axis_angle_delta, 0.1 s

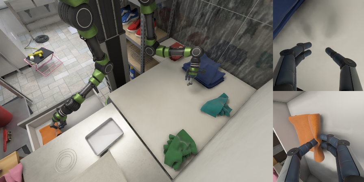R 142 -661 800, -2 -54 -84, 3 84 -54, 3, tips 0 -10 143, 12 11 146, -12 10 146. L 489 314 922, 0 0 -100, 71 -71 0, 37, tips 0 27 146, 12 -26 147, -12 -26 146. Base. Camera 757 -376 1710, -46 33 -82, 61 80 -2

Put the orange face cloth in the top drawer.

right position: 0.0 0.2 0.0; rotation: -1.00 0.02 0.00 2.5; gripper: 4.2; thumb: 0.0 -2.2 0.2; index: 0.0 1.9 0.1; middle: 0.0 2.0 0.1
left rotation: -0.95 0.30 -0.05 0.1; gripper: 3.7; thumb: 0.0 0.0 0.0; index: 0.0 -0.1 0.0; middle: 0.0 0.0 0.0
base: 0.0 0.0 0.0
